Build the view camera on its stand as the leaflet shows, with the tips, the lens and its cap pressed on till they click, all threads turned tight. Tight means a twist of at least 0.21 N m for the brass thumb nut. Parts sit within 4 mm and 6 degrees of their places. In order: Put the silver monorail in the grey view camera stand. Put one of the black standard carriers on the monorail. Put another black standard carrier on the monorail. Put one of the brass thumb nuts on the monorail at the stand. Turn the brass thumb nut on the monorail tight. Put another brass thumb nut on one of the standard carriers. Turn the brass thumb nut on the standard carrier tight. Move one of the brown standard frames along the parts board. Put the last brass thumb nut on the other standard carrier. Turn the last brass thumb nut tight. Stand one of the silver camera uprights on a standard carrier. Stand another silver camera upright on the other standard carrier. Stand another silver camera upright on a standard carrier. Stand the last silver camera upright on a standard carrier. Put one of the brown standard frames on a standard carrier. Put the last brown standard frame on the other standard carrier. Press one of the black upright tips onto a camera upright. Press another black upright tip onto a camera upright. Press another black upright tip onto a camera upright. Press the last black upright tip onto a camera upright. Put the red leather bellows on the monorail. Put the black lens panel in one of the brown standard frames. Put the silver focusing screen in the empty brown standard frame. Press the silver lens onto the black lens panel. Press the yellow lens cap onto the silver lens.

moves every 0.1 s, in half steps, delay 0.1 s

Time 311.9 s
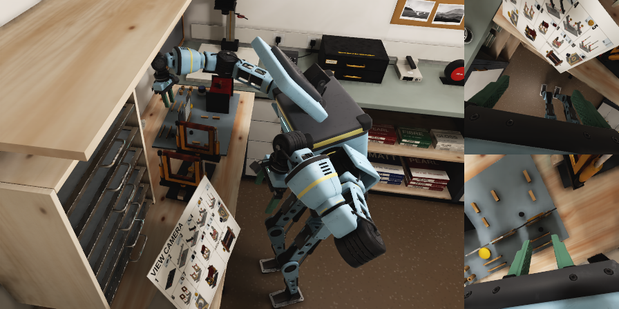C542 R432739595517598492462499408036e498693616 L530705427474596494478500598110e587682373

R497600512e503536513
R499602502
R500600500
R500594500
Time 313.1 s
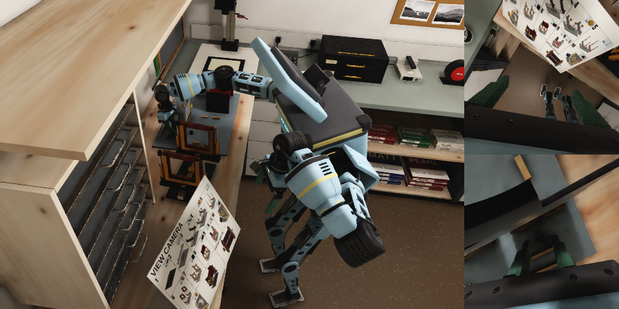C542 R432779597516598493461499408036e497711616 L530705427474596494478500598110e586682373

R500538500
R500532500
R500516500
hold
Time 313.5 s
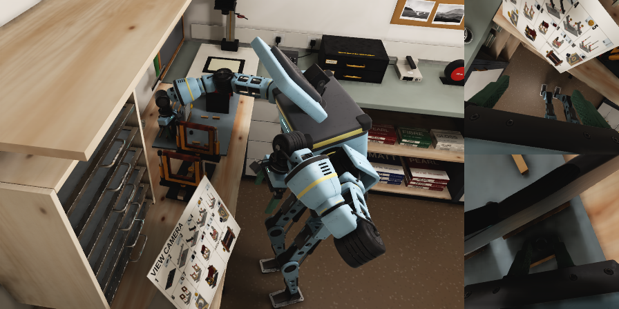C542 R432786597517598493462499408036e496714614 L530705427474596494478500598110e586682373

hold
hold
R500500500500502500464
hold
hold
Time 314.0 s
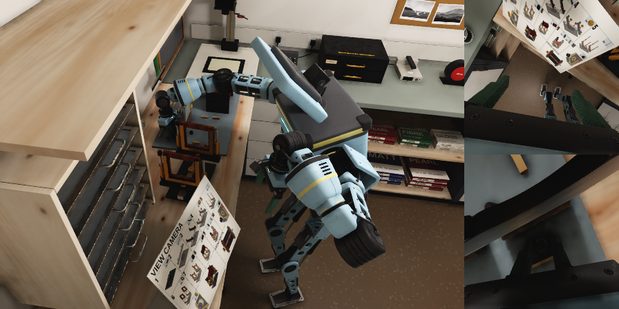C542 R432786597516598492461499408023e496714614 L530705427474596494478500598110e586682373

hold
R500496500
R499480502
R499462502
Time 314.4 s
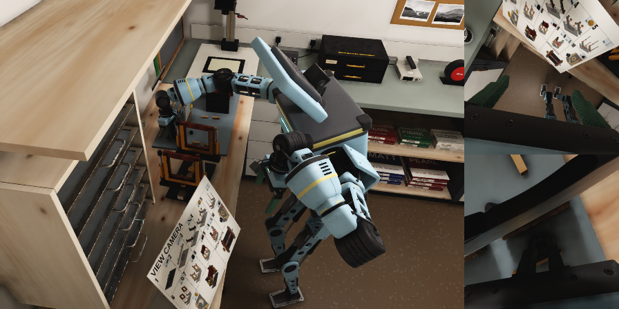C542 R432785597516598492461499408018e496713614 L530705427474596494478500598110e586682373

R500442500
R501426498
R501408498e504454509
R500398500e504450507
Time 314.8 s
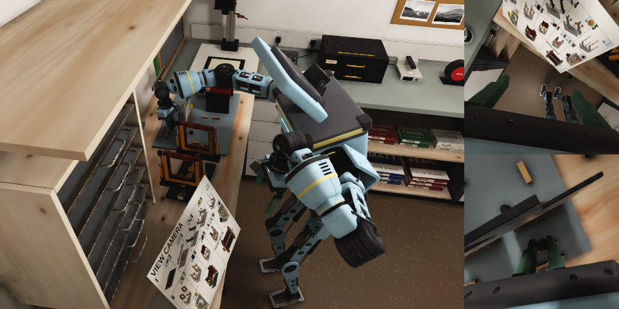C542 R432768597516598492461499408018e497705617 L530705427474596494478500598110e586682373

R500392500e503452503
R503394497500498500500e501456498
R506394485500494500500e503456495
R512400468500492500500e501456490
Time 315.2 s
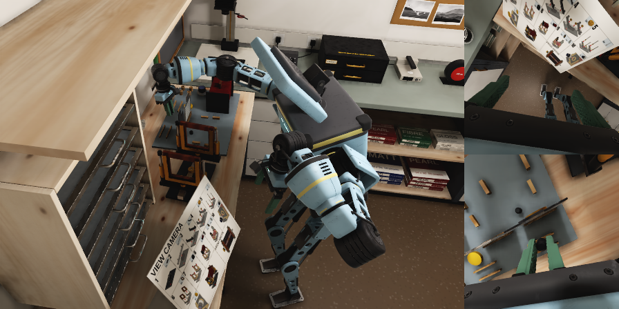C542 R432744595516598492463499407018e498695618 L530705427474596494478500598110e586682373

R524414448501490498500
R530422431500488500500
R535440420500488500500
R539450413500488500500
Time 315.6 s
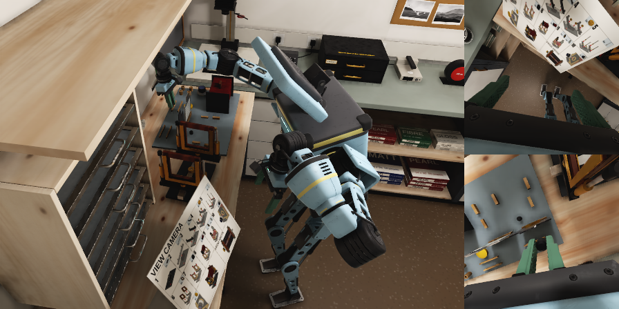C542 R439727581516599494471499404018e499688615 L530705427474596494478500598110e587682373

R540460409501490498500e495476478
R541468405499490498500e494474474
R542474402498492499500
R544478402500492500500
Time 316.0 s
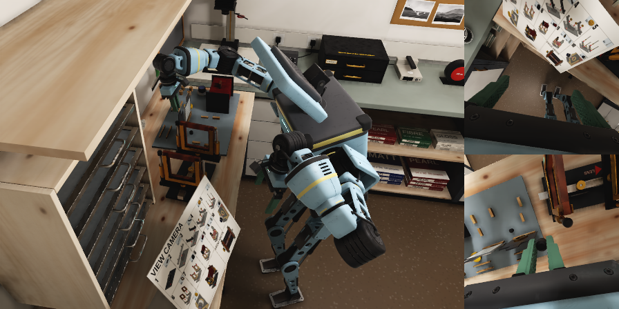C542 R448719560517598495478499402018e497683610 L530705427474596494478500598110e586682373

R544484402500492500500
R543488400498492499500e485486453
R542490402499494498500e488482449
R544492402501494498500e488484443
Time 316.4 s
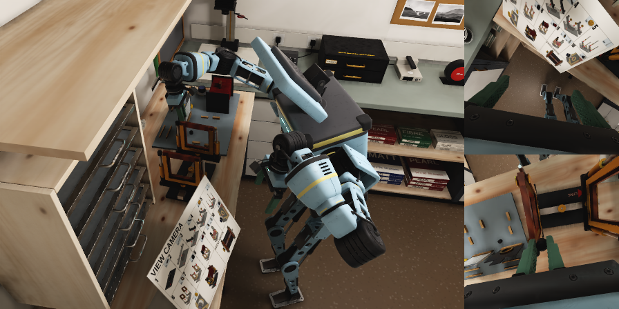C542 R457716539518598496484499401018e494680600 L530705427474596494478500598110e586682373

R544494402500494500500e487490439
R541494405499494502500e491490440
R536498416498496499500e494490445
R530500433498496499500
